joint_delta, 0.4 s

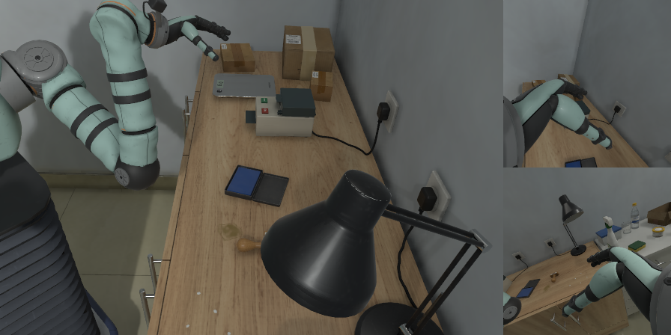R joints 65 60 -31 112 -103 58 -123, 495 -58 292, -24 86 -46, 97 22 -9, 81, tips 13 -10 103, 18 89 104, 3 90 105. L joints 65 16 30 137 -18 -135 102, 367 484 381, 71 54 -46, 56 -82 -9, 81, tips 13 10 103, 18 -89 104, 3 -89 105. Torso joints 235. Camera 962 -52 711, -53 57 -63, 71 70 4

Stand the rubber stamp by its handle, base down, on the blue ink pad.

R500500500499501500500500 L461488480503492523515500
